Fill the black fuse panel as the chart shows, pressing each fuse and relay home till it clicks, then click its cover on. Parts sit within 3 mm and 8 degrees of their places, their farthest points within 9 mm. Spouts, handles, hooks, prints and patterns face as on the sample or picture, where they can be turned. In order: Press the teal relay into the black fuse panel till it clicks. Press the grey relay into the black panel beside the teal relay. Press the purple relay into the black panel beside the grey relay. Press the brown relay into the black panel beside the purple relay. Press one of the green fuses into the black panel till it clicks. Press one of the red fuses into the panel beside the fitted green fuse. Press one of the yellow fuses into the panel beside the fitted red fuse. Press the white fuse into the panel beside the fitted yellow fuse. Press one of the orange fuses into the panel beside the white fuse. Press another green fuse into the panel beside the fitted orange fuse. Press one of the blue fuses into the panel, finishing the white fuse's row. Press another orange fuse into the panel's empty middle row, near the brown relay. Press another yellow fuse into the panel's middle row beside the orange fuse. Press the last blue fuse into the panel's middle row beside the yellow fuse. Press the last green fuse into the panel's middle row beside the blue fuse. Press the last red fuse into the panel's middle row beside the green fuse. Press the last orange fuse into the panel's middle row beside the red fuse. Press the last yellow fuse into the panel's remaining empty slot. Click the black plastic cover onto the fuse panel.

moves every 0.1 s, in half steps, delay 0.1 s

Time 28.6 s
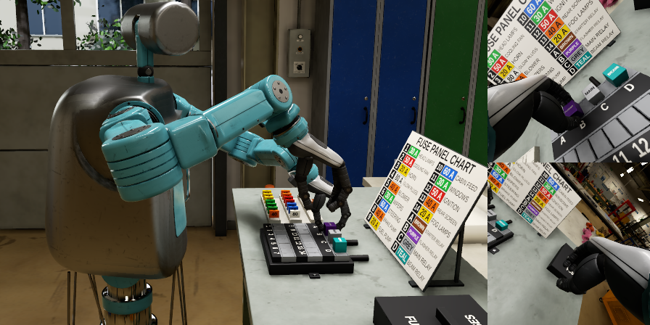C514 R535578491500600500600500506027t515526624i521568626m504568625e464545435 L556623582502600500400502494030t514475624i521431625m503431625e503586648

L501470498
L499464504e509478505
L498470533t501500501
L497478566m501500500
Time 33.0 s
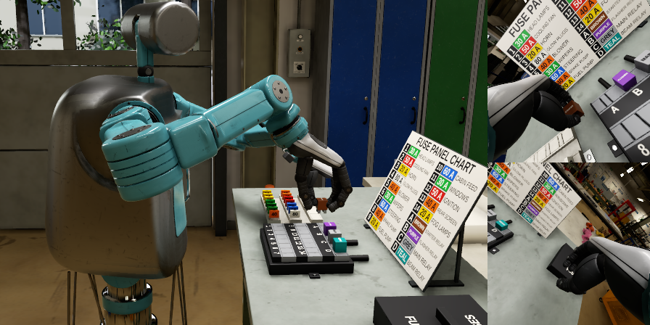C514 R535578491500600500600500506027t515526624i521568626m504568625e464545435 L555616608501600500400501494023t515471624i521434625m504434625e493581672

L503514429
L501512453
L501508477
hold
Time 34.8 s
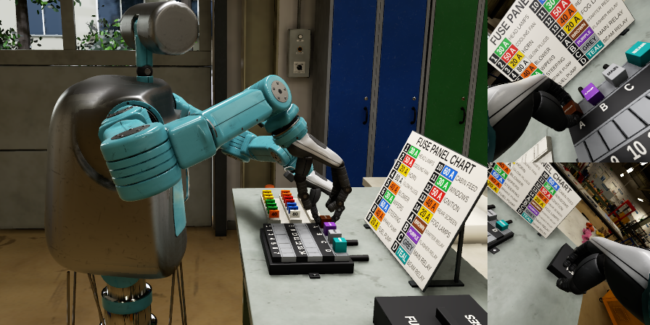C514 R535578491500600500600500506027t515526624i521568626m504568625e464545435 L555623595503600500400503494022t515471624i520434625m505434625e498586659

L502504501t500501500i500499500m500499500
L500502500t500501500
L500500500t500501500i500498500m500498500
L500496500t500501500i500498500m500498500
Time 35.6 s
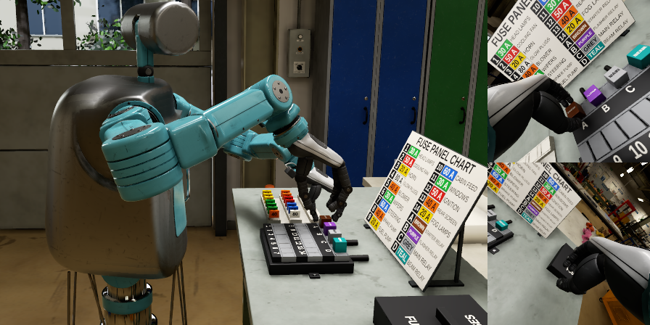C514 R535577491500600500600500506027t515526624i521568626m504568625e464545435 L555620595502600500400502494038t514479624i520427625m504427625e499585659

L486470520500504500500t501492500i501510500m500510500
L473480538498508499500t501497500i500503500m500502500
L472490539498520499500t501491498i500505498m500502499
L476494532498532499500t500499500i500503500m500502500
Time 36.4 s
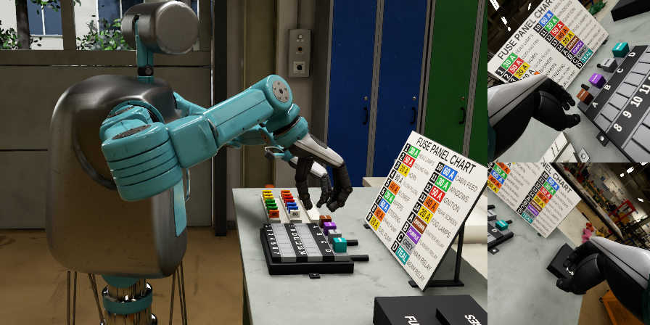C514 R535577491500600500600500506027t515526624i521568626m504568625e464544435 L547614605504600497403505524019t516470624i521437626m505436625e489580676

L479500527497538497500t499500501i500501500m500502500
L481502528497536497500t500497499i500503499m500502499
L481502528497536497500t501488496i500508497m500505498
L479500527497538497500t500501500i500498500m500499500
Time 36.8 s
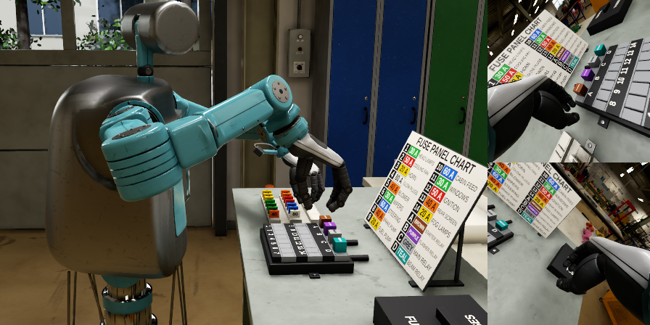C514 R535578491500600500600500506027t515526624i521568626m504568625e464545435 L543614611505600494413508549011t515466623i521441624m505439625e480576686

L479500527497538497500i500495502
L481500528498536499500
L480502530498536499500
L479500527497538497500
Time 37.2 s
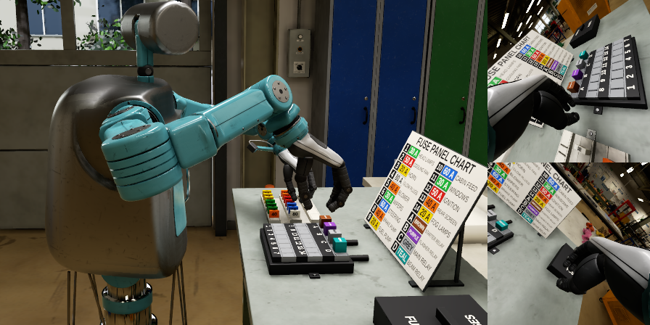C514 R535578491500600500600500506027t515526624i521568626m504568625e464545435 L539614617505599491430510571014t515467624i521438626m505438625e473571692

L479500527497538497500t500501501
L481500528497538497500
L481502528497538497500
L481504526497538497500
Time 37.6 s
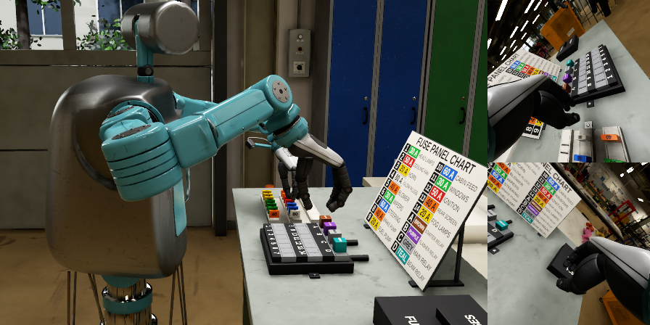C514 R535578491500600500600500506027t515526624i521568626m504568625e464545435 L534614622504599487452513586016t515468625i521438626m505438625e468569695

L481506526497538497500
L481506526498538496500
L482508524500538497500
L481510526498536499500
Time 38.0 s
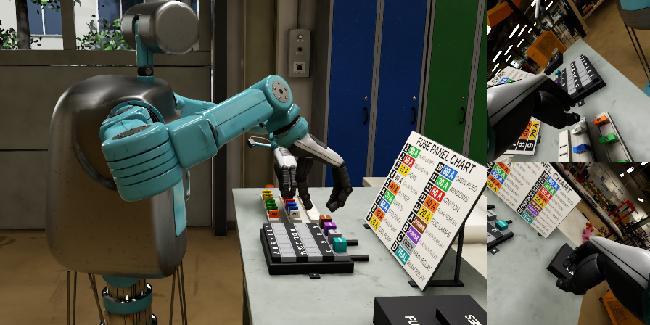C514 R535578491500600500600500506027t515526624i521568626m504568625e464545435 L530615628503599484477516596016t515468625i521438626m505438625e466569696

L473522535498526499500
L465536547498516499500
L468538544500508500500
L477534533
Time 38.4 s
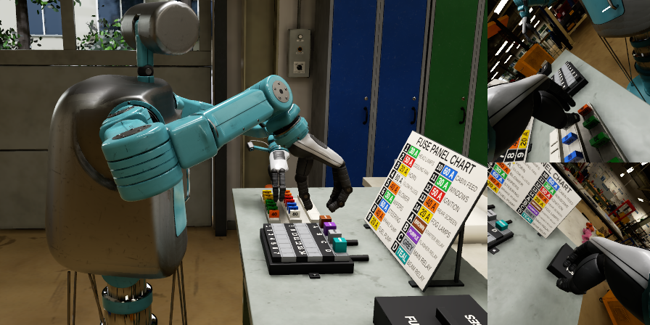C514 R535578491500600500600500506027t515526624i521568626m504568625e464545435 L524620636501598483493517598016t515468625i521438626m505438625e463569697

L489520517
L496508505500500500500
hold
L500500500
hold
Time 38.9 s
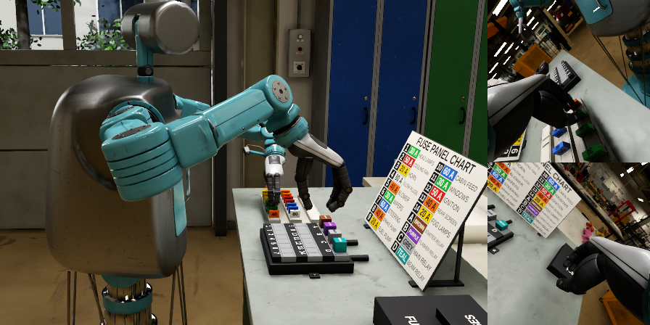C514 R535578491500600500600500506027t515526624i521568626m504568625e464545435 L522624639501598483494517598016t515468625i521438626m505438625e459569698

hold
L500514500
L500524500t500496500i500504500m500502501e504502498
L500526500t500494500i500506500m500504501
L500518500t500494500i500506500m500505500
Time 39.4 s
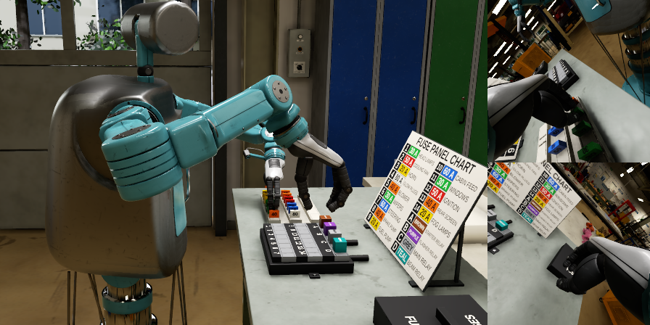C514 R535578491500600500600500506027t515526624i521568626m504568625e464545435 L522627639501598483494517598013t515466625i521440626m505439626e460569698

Lt500494500i500507500m500506500
Lt500499499i500502499m500506499
L500502500t501493497i500506497m500502498
Lt502486495i499509496m500503498
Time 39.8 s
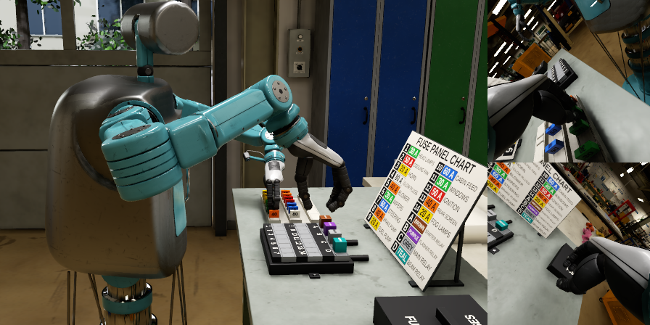C514 R535578491500600500600500506027t515526624i521568626m504568625e464544435 L522629639501598483494517598006t515464625i521444626m505444626e460570698

Lt502480493i499512496m500503498
L500500500m500504498
L500494500i499512495
L500482500m500505498
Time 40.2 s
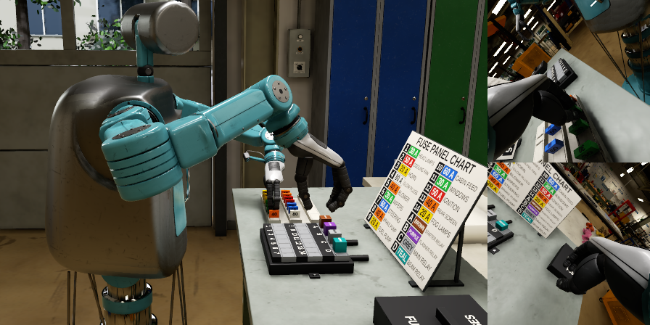C514 R535578491500600500600500506027t515526624i521568626m504568625e464545435 L522629639501599483494517598004t515462624i521444626m504443625e460570698

L500460497
L501442490
L503444463503500500500
L502458433506500500500
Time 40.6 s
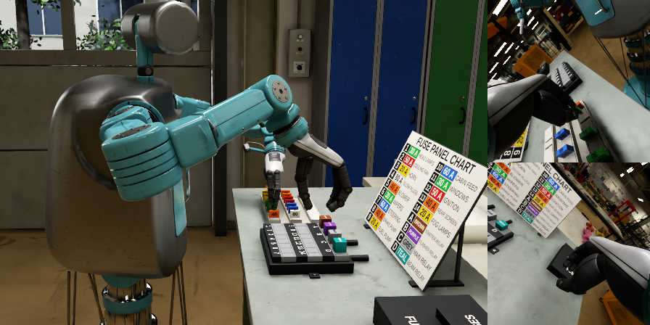C514 R535578491500600500600500506027t515526624i521568626m504568625e464545435 L522620637501599483494517598004t515462624i521444626m504443625e460568699

L503478410506500500500
L502492402504500501500
L502498399506500502500e563520467
L502500402507500501500
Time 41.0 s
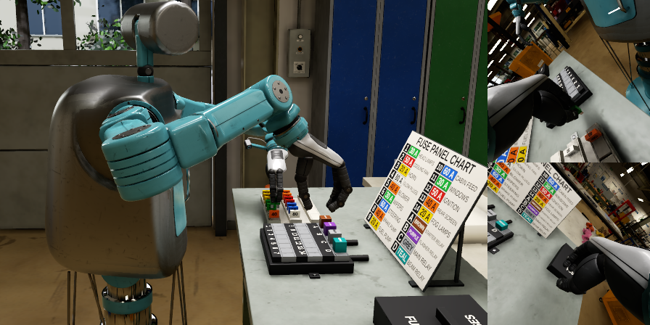C514 R535578491500600500600500506027t515526624i521568626m504568625e464544435 L523616619501599487494513599004t515462624i521444626m504443625e468570695

L502506405506500500500
L503512410503500500500
L502514430
L502512454
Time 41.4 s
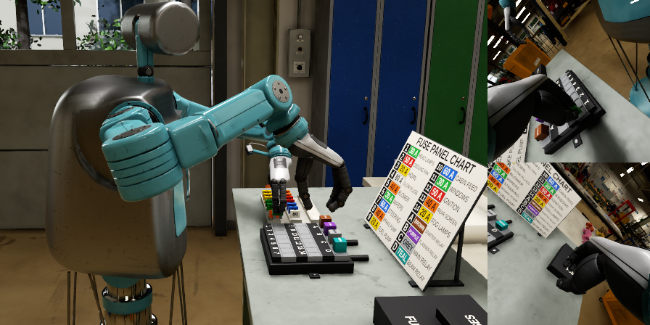C514 R535578491500600500600500506027t515526624i521568626m504568625e464545435 L523617599500600491494509599004t515462624i521444626m504443625e481575686

L500508479
hold
hold
L500500500
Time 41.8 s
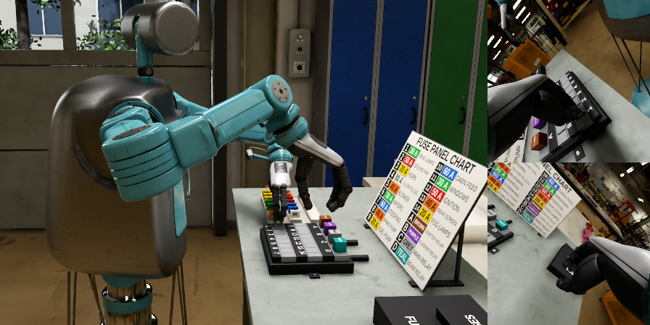C514 R535578491500600500600500506027t515526624i521568626m504568625e464545435 L523619595500600491494509599004t515462624i521444626m504443625e484577682

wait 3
L500506500t503476490i499516493m500507496
L498512499501500498500t504475489i499517492m500508496
L498520499
L500522500t504474489
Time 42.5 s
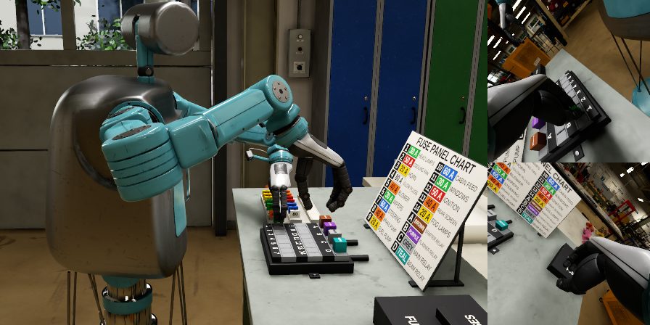C514 R535578491500600500600500506027t515526624i521568626m504568625e464545435 L523620595501600491494509599004t515462624i520444625m504443625e484578682

L500526503
L500528503
L499526504
L500522503
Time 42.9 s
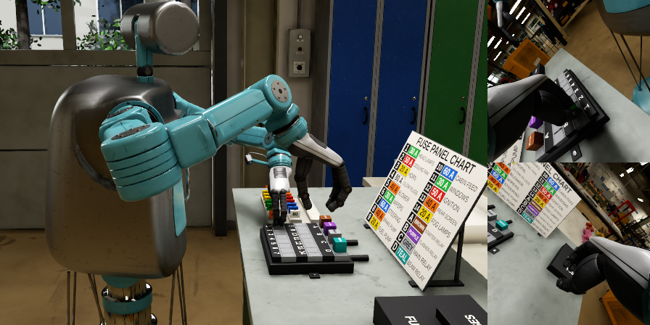C514 R535577491500600500600500506027t515526624i521568626m504568625e464545435 L523623595502600491494509599003t515462624i520444625m504443624e483579682

hold
hold
L500512500t502487496i500509497m501504499
L498506499t500499500i500501500m500501500
L498504499t500501500i500499500m500499500
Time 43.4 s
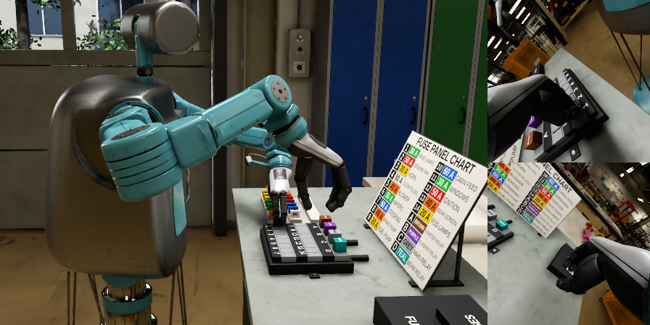C514 R535578491500600500600500506027t515526624i521568626m504568625e464545435 L523623595502600491494509599004t515463624i520444625m504443625e483579682

L498502499t500501500i500498500m500498500
L501498498t500501500i500498500m500497500
L500494497t500502500i500497500m500497500
L500488497t500502499
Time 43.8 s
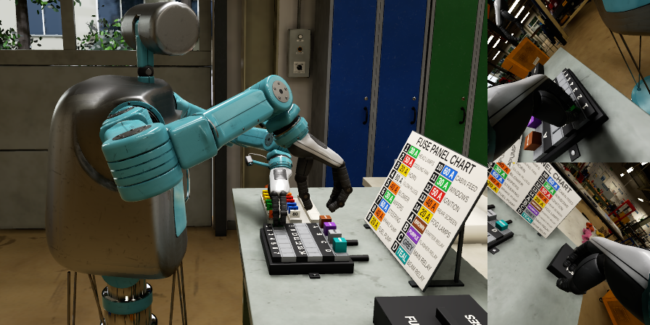C514 R535578491500600500600500506027t515526624i521568626m504568625e464545435 L523623595501600492494508599010t514465625i520442625m504441625e484579682

L500480500m499500500
L500470500t501501499
L500466506
L507470529i500499500m501499500
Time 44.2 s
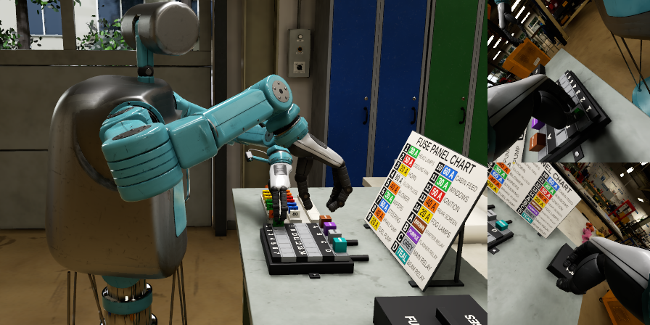C514 R535577491500600500600500506027t515526624i521568626m504568625e464545435 L523619595501600491494509599013t514467624i520440625m503440625e484578682

L514480557499500502500i501499500
L519490582497500500500t500500501e462476538
L520498596494500500500e453476539
L522502600494500500500
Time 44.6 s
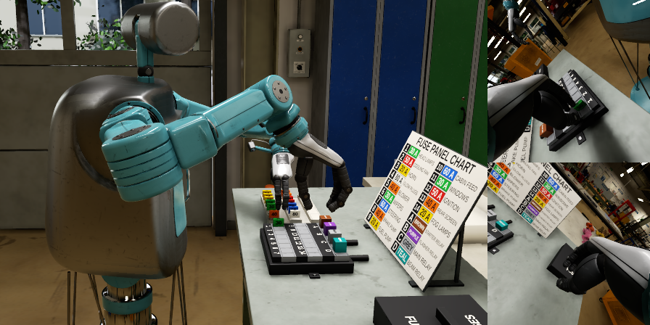C514 R535578491500600500600500506027t515526624i521568626m504568625e464545435 L525615605501600491494509599014t515468624i521439625m504439625e480574687

L522504600494500500500
L522504600
L524504602496500499500
L522508600496500499500
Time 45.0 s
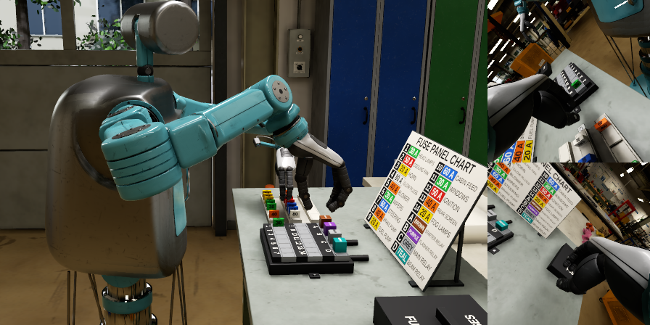C514 R535578491500600500600500506027t515526624i521568626m504568625e464544435 L530615626501599486494514599014t515468625i521439625m504439625e471570693

L521514599496500499500
L520526593497500500500
L519536585
L515536563
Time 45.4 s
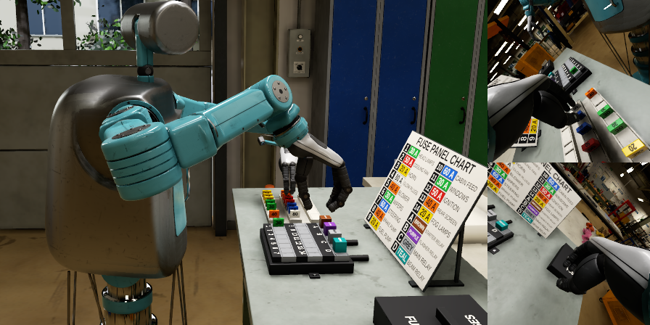C514 R535578491500600500600500506027t515526624i521568626m504568625e464544435 L534618647502598483494517598014t515468625i521439625m504439625e467570695

L509528539
L504516520e507498498
hold
hold
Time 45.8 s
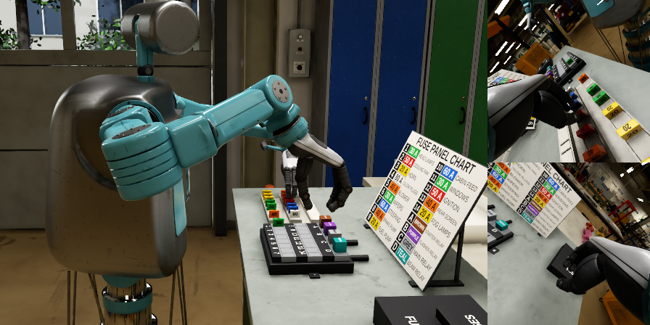C514 R535578491500600500600500506027t515526624i521568626m504568625e464544435 L536624656501598483494518598014t515468625i521439625m504439625e469571694

hold
L501514498
L501526498t500496500i500503500m500502501
L498528499t500494500i500505500m500504501
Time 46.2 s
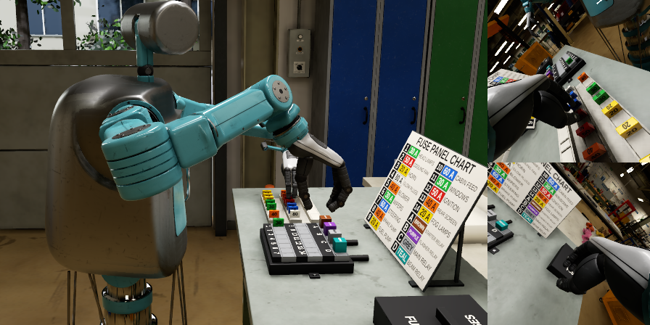C514 R535578491500600500600500506027t515526624i521568626m504568625e464544435 L537625657501599483494517598014t515468625i521439625m504439625e469571694

L498518499t500494500i500505500m500505500
L500508500t500494500i500506500m500506500
Lt501496499i500503499m500502499
Lt501489496i499506497m500503498
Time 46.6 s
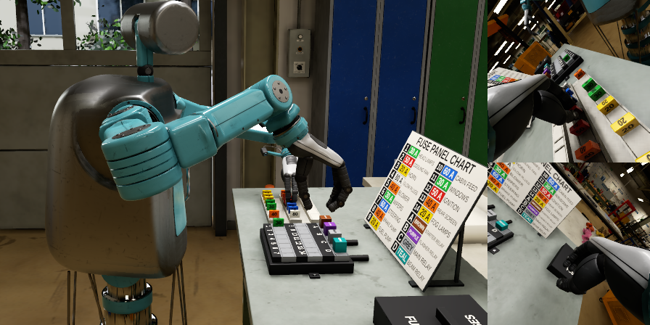C514 R535577491500600500600500506027t515526624i521568626m504568625e464544435 L536628656501599483494517598006t515463626i521443626m504443626e469573693

Lt502483493i499510496m500505497
L500504500t502482493i499511496m500506497
L500500500
L500494500i499511495m501506497
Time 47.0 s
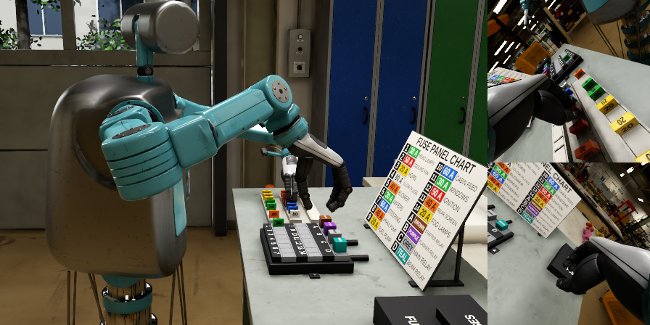C514 R535578491500600500600500506027t515526624i521568626m504568625e464544435 L536629656501599483494517598004t515462624i521443626m503443625e469573693

L500482500
L500454500
L498428493
L493426465
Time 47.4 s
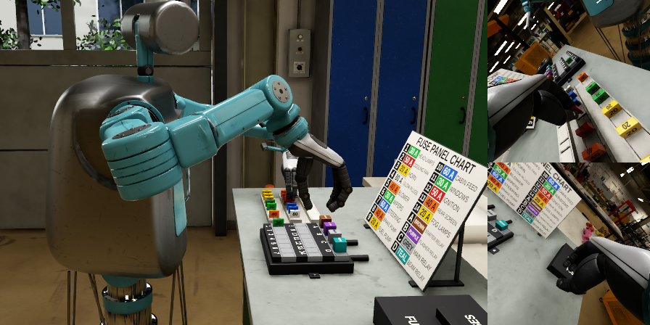C514 R535578491500600500600500506027t515526624i521568626m504568625e464544435 L536622656501599483494517598004t515462624i520443625m504443625e469571694

L488438431502500501500
L483466403504500501500
L480488391e511498496
L477500385503500500500
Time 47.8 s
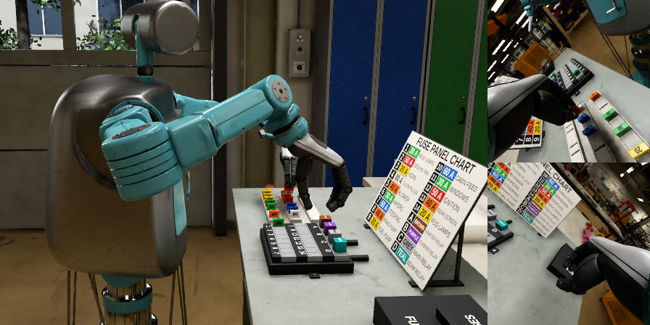C514 R535578491500600500600500506027t515526624i521568626m504568625e464544435 L533612638501599486494514599004t515462624i520443625m504443625e469568695

L477500385503500500500
L478500384503500500500
L478500384503500500500
L478500387503500500500
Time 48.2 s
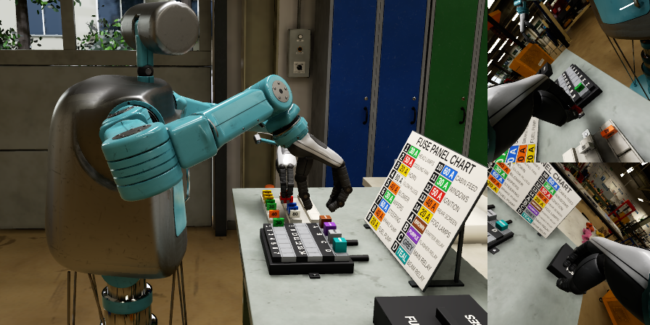C514 R535578491500600500600500506027t515526624i521568626m504568625e464545435 L529612617501599488494512599004t515462624i520443625m504443625e474570692

L478500387503500500500e556514456
L478506387502500501500e559514450
L481514397502500501500
L488530434
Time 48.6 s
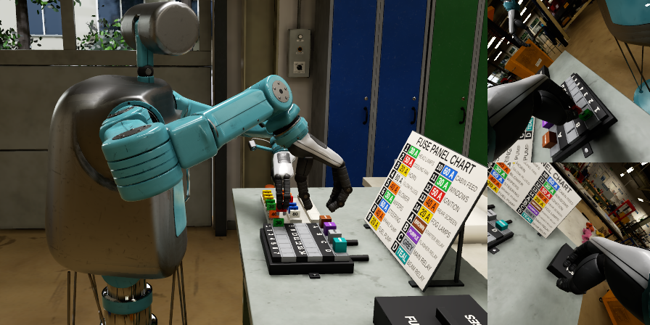C514 R535578491500600500600500506027t515526624i521568626m504568625e464545435 L525613593501600491494509599004t515462624i520443625m504443625e486574683

L494540474
L498530496500500500500
L500512500
L500502500t501483493i500511496m500505498
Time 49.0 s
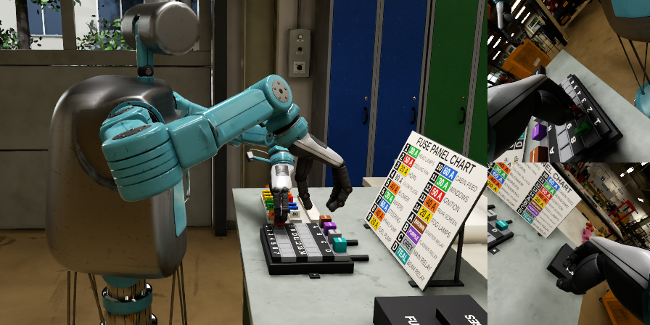C514 R535577491500600500600500506027t515526624i521568626m504568625e464545435 L523619588500600491494509599004t515462624i520443625m504443625e489578677

hold
hold
hold
L502496501t501480492i499513495m500506497
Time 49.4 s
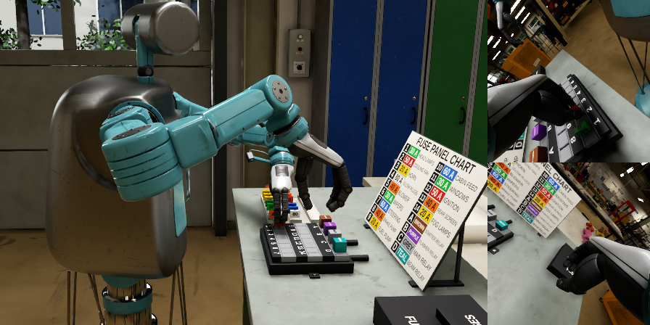C514 R535578491500600500600500506027t515526624i521568626m504568625e464545435 L523619588500600491494509599004t515462624i521443625m504443625e489578678

L503496500t502476490i499516494m500508497
L503504500t502475489i499516493m501508496
L500514500
L500522500
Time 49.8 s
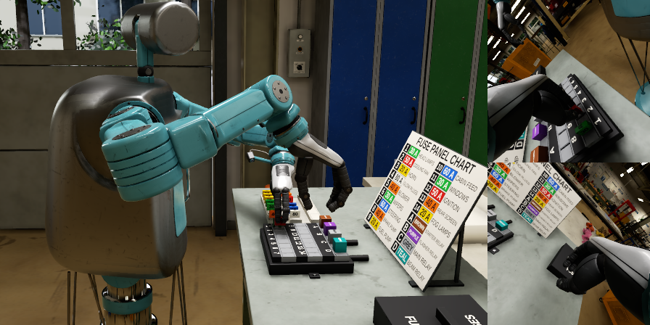C514 R535578491500600500600500506027t515526624i521568626m504568625e464545435 L524619588500600491494509599004t514462624i520444625m504443625e489578677

L502524501
L500526503
L500530503
hold
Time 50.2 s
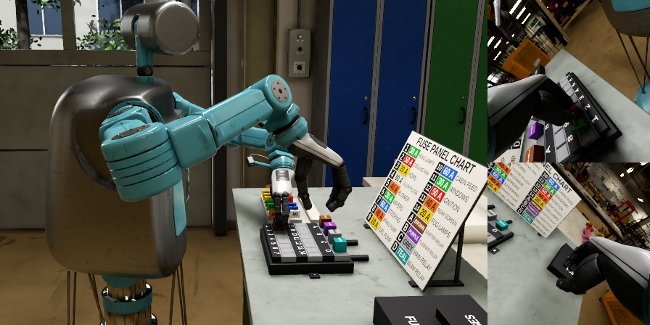C514 R535577491500600500600500506027t515526624i521568626m504568625e464545435 L524622588501600491494509599003t514461624i520444625m505443625e488579677

L499520502
Lt504475489m500508497
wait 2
L500512500t502487495i500508497m500504498
L500506500t499500500i500501500m500501500
L501502498t500501500i500499500m500499500
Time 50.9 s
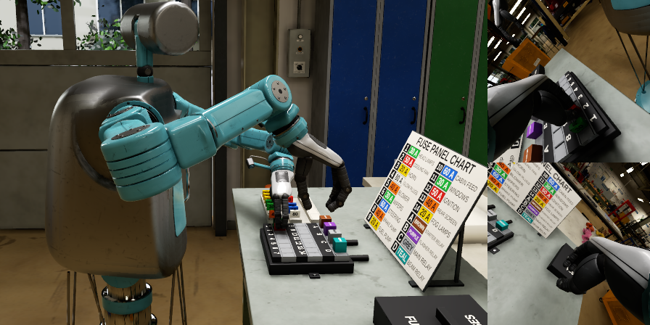C514 R535578491500600500600500506027t515526624i521568626m504568625e464545435 L524623588501600491494509599004t515462624i520443625m504443625e488580677

Lt500501500i500498500m500498500
L500500497t500501500i500498500m500497500
L500496497t500502500i500497500m500497500
L498488499i500499500m500499500
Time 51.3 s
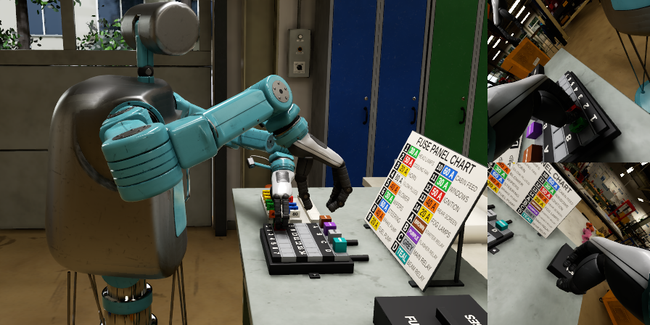C514 R535578491500600500600500506027t515526624i521568626m504568625e464545435 L524623588500600491494509599009t514465624i520441625m504441625e488580677

L500480500t500501499
L500470500
L500464506
L500470531t500501500i500499500m500499500
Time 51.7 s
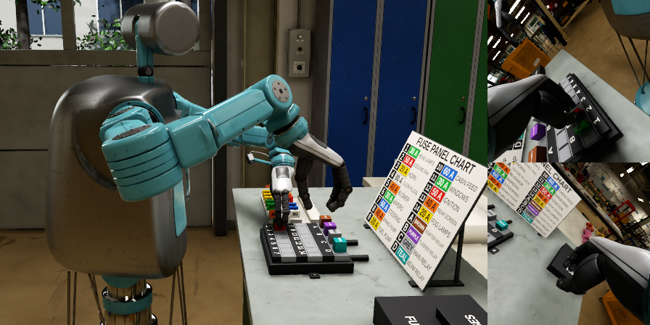C514 R535577491500600500600500506027t515526624i521568626m504568625e464545435 L524619587501600491494509599012t514466624i520440625m504440625e489578677

L498480561i501499500
L497490587497500500500i501499500
L495498601496500499500
L496502607496500499500t501501500i500499500e428474557
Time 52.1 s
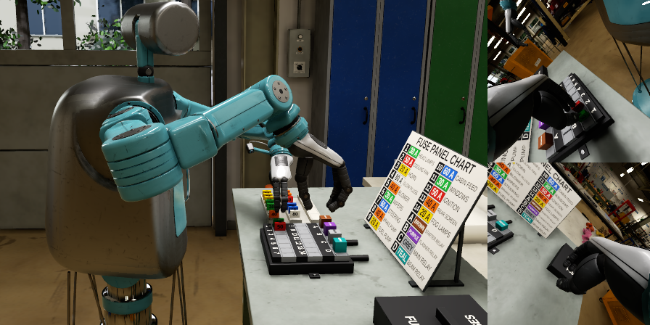C514 R535578491500600500600500506027t515526624i521568626m504568625e464545435 L523614598501600491494509599013t514467624i521439625m504439625e483575685

L496502607497500500500e432468549
L496502607496500502500
L496504607t500500501
L496504607497500500500
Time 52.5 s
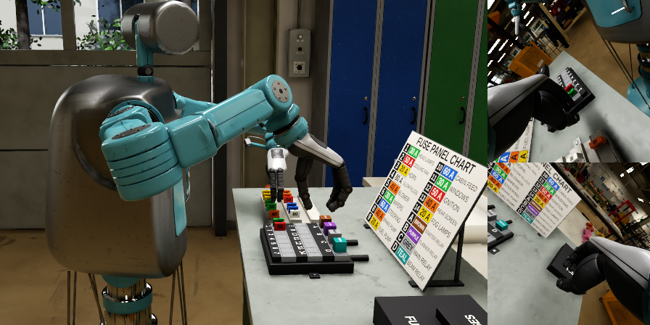C514 R535578491500600500600500506027t515526624i521568626m504568625e464544435 L522615624501599487494513599015t515468624i521439625m504439625e465568697

L497504605496500499500
L497506605
L497512605497500500500
L496526600
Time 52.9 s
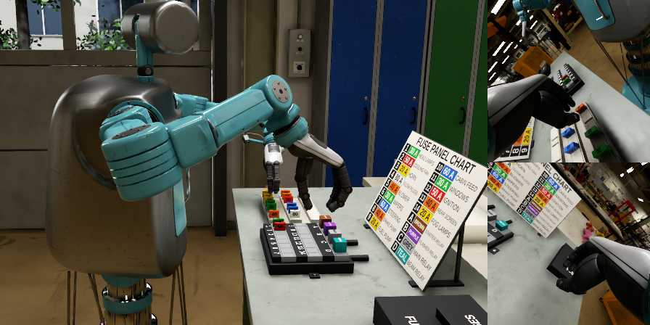C514 R535578491500600500600500506027t515526624i521568626m504568625e464544435 L521615643502599484494516599014t515468625i521439625m504439625e457564700

L496536591
L497536568
L499530544500500500500
L500518521
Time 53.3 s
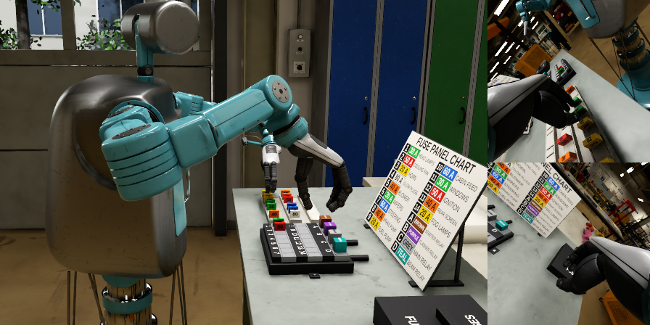C514 R535578491500600500600500506027t515526624i521568626m504568625e464544435 L521621662502599483494517598014t515468625i521439625m504439625e454563701

hold
hold
hold
L500514497
